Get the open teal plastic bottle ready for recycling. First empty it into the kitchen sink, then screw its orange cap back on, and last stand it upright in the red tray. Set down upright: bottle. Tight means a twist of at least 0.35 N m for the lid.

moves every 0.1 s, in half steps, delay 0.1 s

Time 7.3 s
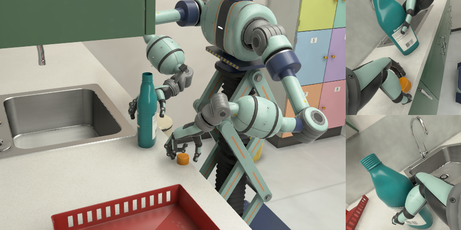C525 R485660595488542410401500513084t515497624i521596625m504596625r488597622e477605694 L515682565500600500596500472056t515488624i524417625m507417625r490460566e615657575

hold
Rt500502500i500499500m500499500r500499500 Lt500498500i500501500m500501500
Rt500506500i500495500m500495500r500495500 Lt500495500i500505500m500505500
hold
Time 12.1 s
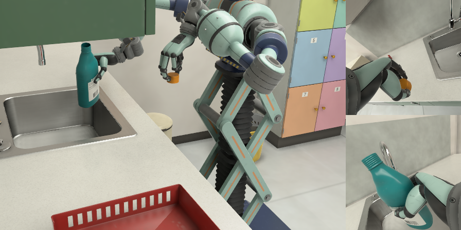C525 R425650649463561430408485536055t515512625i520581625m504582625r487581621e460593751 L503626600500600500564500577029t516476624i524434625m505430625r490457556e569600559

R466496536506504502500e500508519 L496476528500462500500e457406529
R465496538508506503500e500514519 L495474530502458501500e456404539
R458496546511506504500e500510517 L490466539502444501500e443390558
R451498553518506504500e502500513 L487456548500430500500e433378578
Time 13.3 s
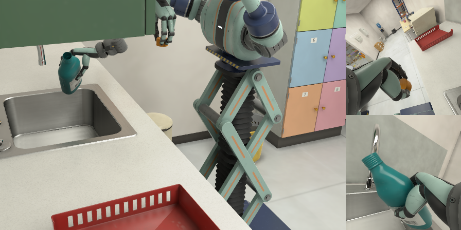C525 R406655671450584478414455523055t516512625i521581625m504582625r487581621e462585748 L494604626500600500437500578030t514477624i524435625m507430625r490457556e550540608

R503516510550500508500e501504432 L501494509500488500500t504471491i497513496m499516494
R504514508549500507500e503506433 Lt503478494i498509497m499512496
R504508508546500508500e505508434
R505506508544500507500
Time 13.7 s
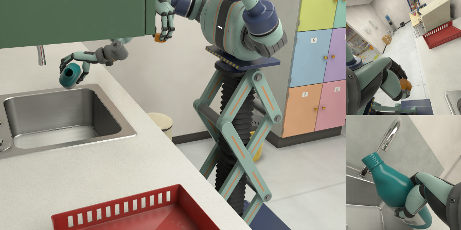C525 R405659674444583508417444504055t516512625i522581625m504582625r487581621e463583737 L493603627500600500431500572030t515477624i524434625m507430625r490457556e549540609

R507504505542500507500e501526449
R504500501542500507500e499534455
R504498499542500507500 L504498501
R504492495542500507500e501536456
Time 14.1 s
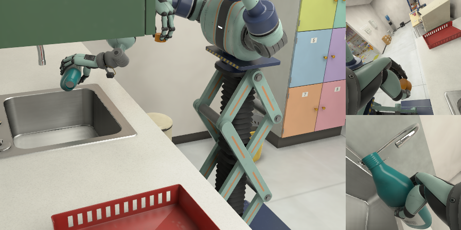C525 R405660676440572535421441484055t516512625i522581625m504582625r488581621e464586728 L493603627500600500431500572030t515477624i524434625m507430625r490457556e549540609

R505488491542500507500e497548467
R508488490542500507500e500546466
R507484486540500506500
R507480481540500506500e511528447
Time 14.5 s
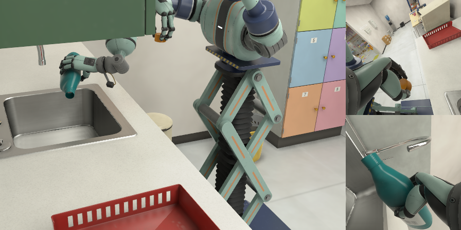C525 R405657674437557553423444469055t516512625i522581625m504582625r488581621e464591722 L493603627500600500431500572030t515477624i524434625m507430625r490457556e549540609

R508478477540500508500e511530453
R511480476542500507500e513530454
R510480474540500506500
R508480473538498507500
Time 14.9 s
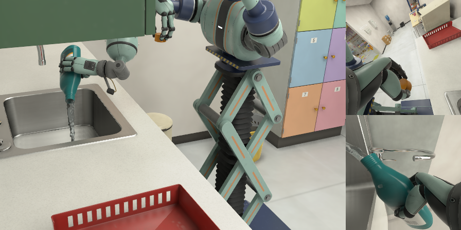C525 R406652669435533568426453452055t516512625i522581625m504582625r488581621e467593713 L493603627500600500431500572030t515477624i524434625m507430625r490457556e549540609

R509482476532498505500
R507484479526500503500e512528466
R507488488518500502500e506530477
R506494496512500502500e502530490
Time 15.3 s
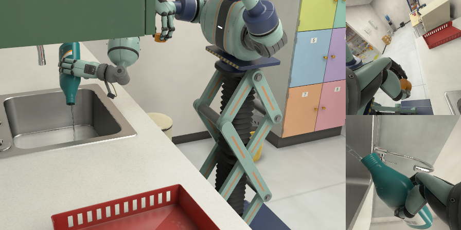C525 R407649664434517573427461443055t516512625i522581625m504582625r488581621e470594707 L493603627500600500431500572030t515477624i524434625m507430625r490457556e549540609

R504494499
R504496501502500501500t499535492i499481497r501495500
hold
hold
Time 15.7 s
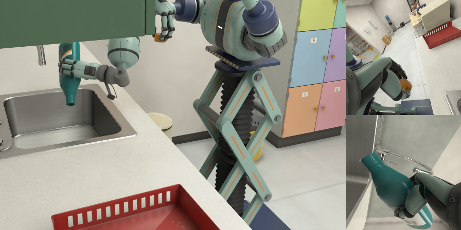C525 R407649664433515573428462442055t516512625i522581625m504582625r488581621e470595707 L493603627500600500431500572030t515477624i524434625m507430625r490457556e549540609

hold
hold
hold
R502500505494500500500 Lt503478494
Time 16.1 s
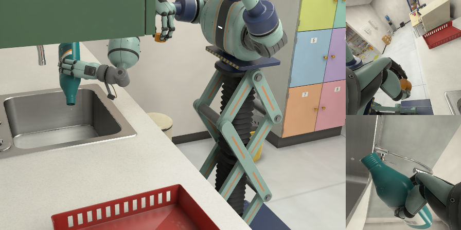C525 R407649664433515573428462442055t516512625i522581625m504582625r488581622e470595707 L493603627500600500431500572030t515477624i524434625m507430625r490457556e549540609

R503502510484500498500
R501508520470500495500
R499514527458500493500
R497520537444500490500
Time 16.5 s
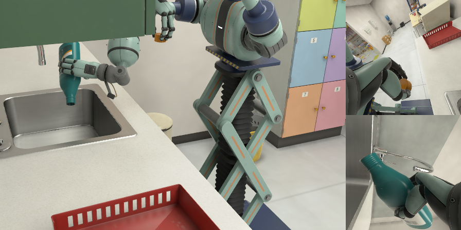C525 R407651666434527570427456448055t516512625i522581625m504582625r488581622e467595713 L493603627500600500431500572030t516477624i524434625m507430625r490457556e549540609

R498522542432500488500e468524576
R496518541424502487500
R498512535421502488500
R504500523424498487500
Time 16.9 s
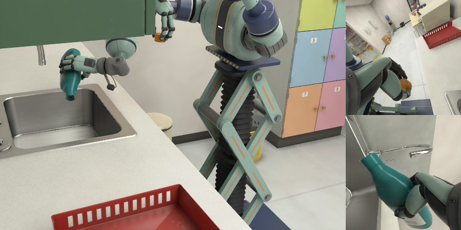C525 R405657673438563547422443474055t515512625i522581625m504582625r488581622e461596732 L493603627500600500431500572030t516477624i524434625m507430625r490457556e549539609

R516490510425496484500
R532480493430490477500
R551478476434482472500
R573476463437472469500
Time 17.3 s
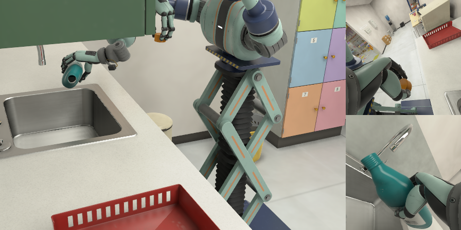C525 R411655671451587498413451500055t515512625i522581625m504582625r488581622e460597752 L493603627500600500431500572030t516477624i524434625m507430625r490457556e549539609

R589480454440464466500t501534492i499481497
R600486447445458463500
R604490442446454461500
R605492438446452461500
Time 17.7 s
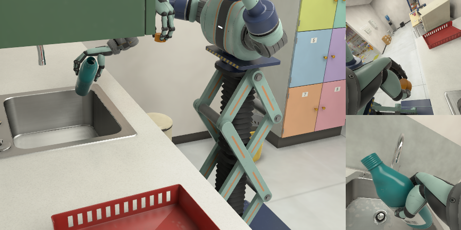C525 R429653660477587457405471492055t515512625i521581625m504582625r488581622e462602767 L493603627500600500431500572030t516477624i524434625m507430625r490457556e549539609

R605494438448452462500
R605496440452454463500
R605500445457458465500t502535492
R604508448464462470500e502574484 L499502504
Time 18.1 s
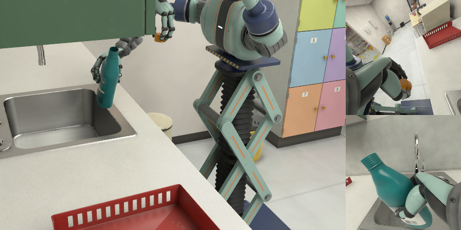C525 R452651646518566428406491468055t515512625i521581625m504582625r488581622e463613773 L493603627500600500431500572030t516477624i524434625m507430625r490457556e549539609

R602512452472464477500e504588476 L491508507
R598516459481468482500e506588470 L483514513
R589516466488474487500e506568466 L477520515
R575514474491478488500e504548465 L477522517
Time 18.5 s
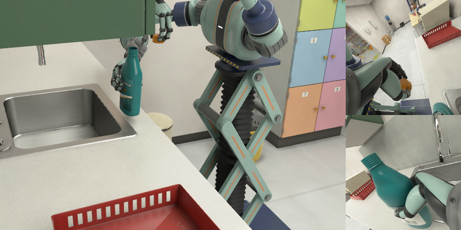C525 R473653637546548425415498447055t515512625i521581625m504582625r488581622e465630769 L490605629500600500431500572030t516477624i524434625m507430625r490457556e545541611

R563510478495482492500e501528468 L480520514
R545508487496488494500e498512476 L488516510
R530502494e496500482 L495508507t501478494m499513495
R515502499t503535492m500489498
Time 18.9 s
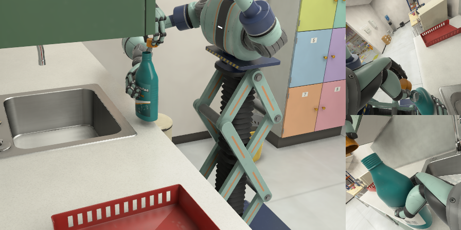C525 R484654633556542429422500438055t515512625i521581625m504582625r488581622e466635765 L486609631500600500431500572030t516477624i524434625m507430625r490457556e541543613

R508500501500498500500
L504498501
hold
Rt504534492
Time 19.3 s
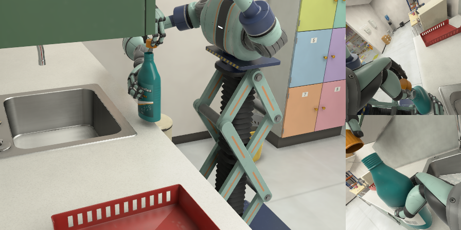C525 R485655633557542429422500437055t515512625i521581625m504582625r488581622e466635765 L485609631500600500431500572030t516477624i524434625m506430625r490457556e541543613

hold
Rt503535492
Rt500535492
Rt499535492
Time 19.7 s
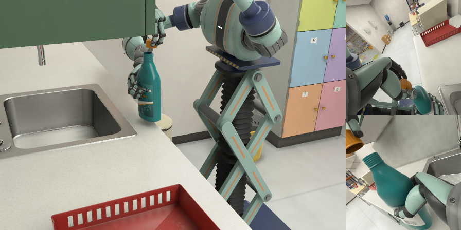C525 R485655633557542429422500437055t516512625i521581625m504582625r488581622e466635765 L485609631500600500431500572030t516477624i524434625m506430625r490457556e541543613

Rt498535492
hold
hold
hold
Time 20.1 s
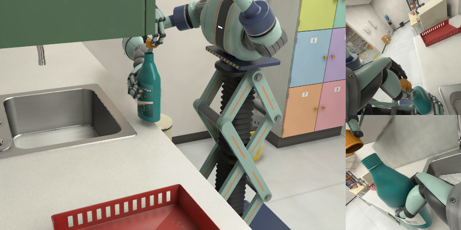C525 R485655633557542429422500437055t513512624i521581625m504582626r488582622e466635765 L485609631500600500431500572030t516477624i524434625m506430625r490457556e541543613

hold
L501504504t500478494i499509498
L497508508501500498500
L494514511501500496500
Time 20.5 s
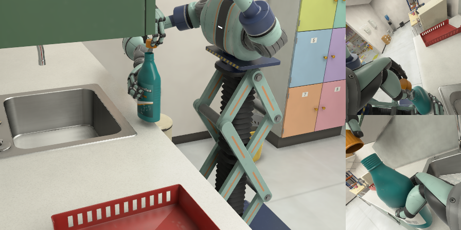C525 R485655633557542429422500437055t513512624i521581625m504582626r488582622e466635765 L485610632500600500431500572030t516477624i524434625m506430625r490457556e540544614

L491518512504500495500
L494520511
L497516508
L501512504500500500500
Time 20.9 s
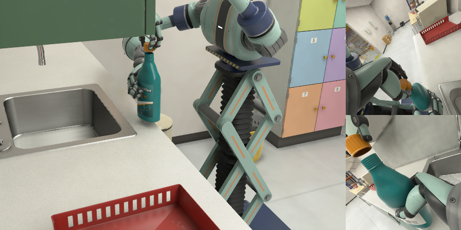C525 R485655633557542429422500437055t513512624i521581625m504582626r488582622e466635765 L483614633503600502431501572030t515477624i524434625m506430625r490457556e536546615

L503510503
L504510501
L504512501
L504510501
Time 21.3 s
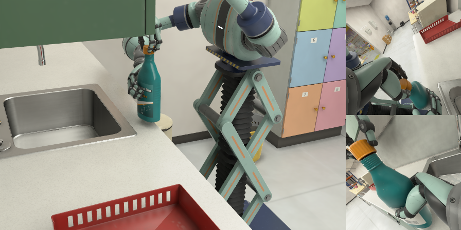C525 R485655633557542429422500437055t513512624i521581625m504582626r488582622e466635765 L483616634503600502431501572030t515477624i524434625m506430625r490457556e535548615

L504508501
Lt501474493i498511497m500514495
Lt502471491i498512496m500515495
Lt502468489i498513496m500516494
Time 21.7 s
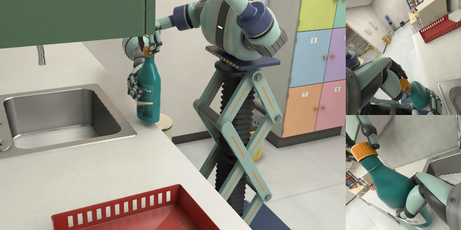C525 R485655633557542429422500437055t512512624i521581625m504582626r488582622e466635765 L483617634503600502431501572030t515478624i524435625m506431624r490457556e535548614

hold
hold
L504498501
L506494502
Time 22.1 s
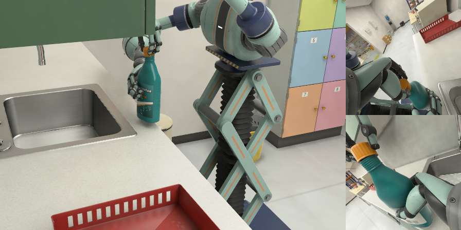C525 R485655633557542429422500437055t512512624i521581625m504582626r488582622e466635765 L483617634503600502431501572030t515477624i524435625m506430624r490457556e535548614

L505488504
L505484504
L506484502t502476493i498509497m500513496
L506488502t502478494m500512496
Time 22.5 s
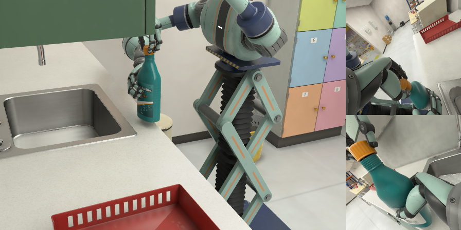C525 R485654633557542429422500437055t512512624i521581625m504582626r488582622e465635765 L483615634503600502431501572030t515477624i524435625m506430624r490457556e536547615

L504492501
L504496501
hold
hold
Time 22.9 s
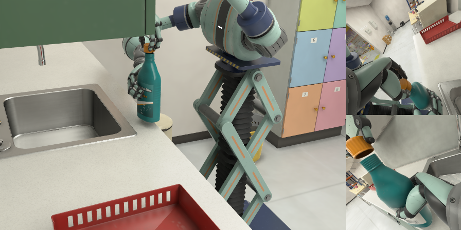C525 R485655633557542429422500437055t512512624i521581625m504582626r488582622e466635765 L483614634503600502431501572030t515477624i524435625m507430625r490457556e536547615

hold
hold
hold
hold
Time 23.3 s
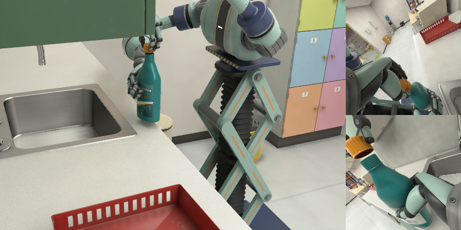C525 R485655633557542429422500437055t512512624i521581625m504582626r488582622e466635765 L483614634503600502431501572030t515477624i524435625m507430625r490457556e536547615

hold
L505500504497500503500
L506502506494500506500t503477494m499512496
L508504507494500506500
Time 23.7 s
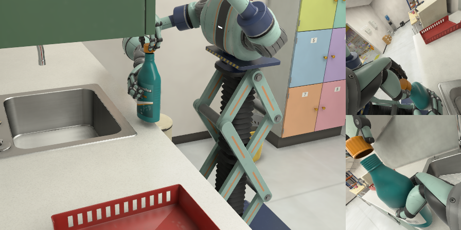C525 R485655633557542429422500437055t512512624i521581625m504582626r488582622e466635765 L483614634502600500431501572030t515477624i524435625m507430625r490457556e537546615

L506508506
L503510503
L502512501499500502500
L504510501
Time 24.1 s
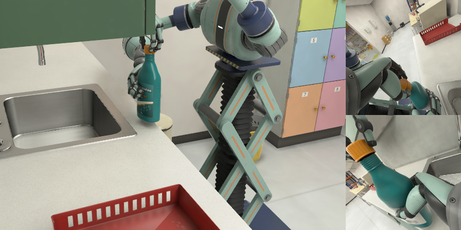C525 R485655633557542429422500437055t512512624i521581625m504582626r488582622e466635765 L484616635500600498431501572030t515477624i524434625m506430625r490457556e536546616

L506508502
L506504502
hold
hold
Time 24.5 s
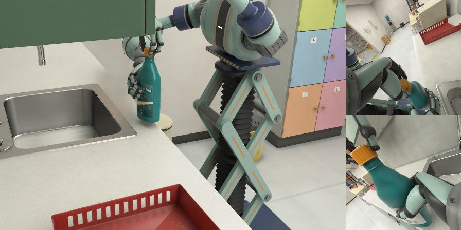C525 R485655633557542429422500437055t512512624i521581625m504582626r488582622e466635765 L484618635499600498431501572030t515477624i524434625m506430625r490457556e536546615

R506498502503500499500 L502508501501500498500
R507498505 L502514501503500499500
R506498506504500499500 L504516501
R506498506505500498500 L504512501502502501500
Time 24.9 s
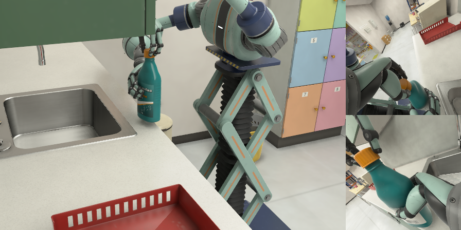C525 R485655633557543430422501437055t512512624i521581625m504582626r488582622e465634765 L483620634500600499431501572030t515477624i524434625m506430625r490457556e535548615

L504506501500518500500e485512505
R508496503 L503502503500536500500t502476493m500513495
L502500505500556500500t502473492i498511497m500514495
L502502505500572500500t502469490i498513496m500515495
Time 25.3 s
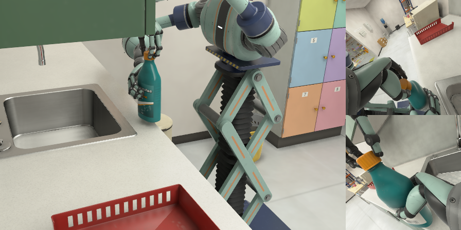C525 R485655634557544431422504438055t512512624i521581625m503582626r488582622e465633765 L483621635500600499444501583030t516477624i523434625m506431624r490457556e537546614

L502502505499588502500t502468489i498514496m500516494
L502502505499600502500t501468489
L502500505500606500500e528506446
L502502507500608500500
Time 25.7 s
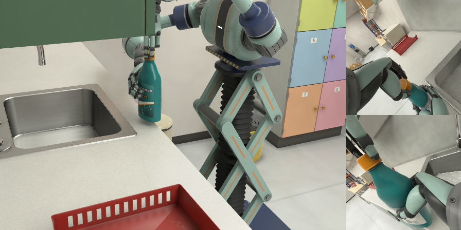C525 R485655634557543431422504438055t512512624i521581625m503582626r488582622e465633765 L483621635499600499504501600030t516477624i523435625m506431624r490457556e544545606

L504502508499610502500
L506502506499608502500e543538411
L507502505499608502500e546548408
L507502505499608502500e545562406
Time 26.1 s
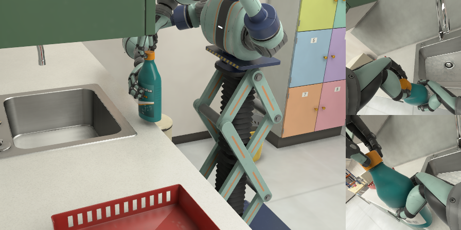C525 R485655634558543431422504438055t512512624i521581625m503582626r488582622e465633765 L483621636499600500573501569030t516477624i523435625m506431624r490457556e555549589

L508500503499604502500e541572411
L508502503499598502500e534574423
L506502502499590502500
L506502502499582502500
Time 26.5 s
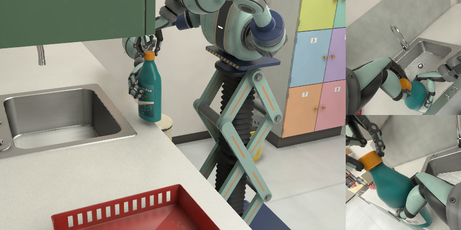C525 R485655634557543431422504438055t512512624i521581625m503582626r488582622e465633765 L484621637500600500600500504030t516477624i523434625m506430625r490457556e565561574

L506500500501578503500
L506502500501578503500e483584464
L504502499501578503500t500469489e465604466
L504504499500580500500e449614475
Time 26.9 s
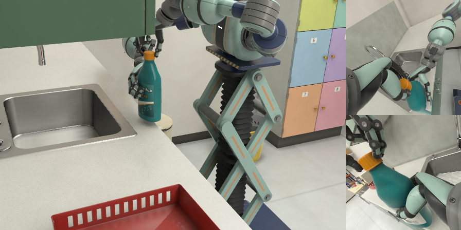C525 R485655634557544431422503438055t512512624i521581625m503582626r488582622e465633766 L485621637500600500583500444030t516477624i523434625m506430625r490457556e565576566

L505504498500586500500e435614491
L506504500500592500500
L506504500502600501500
L506502500502604501500
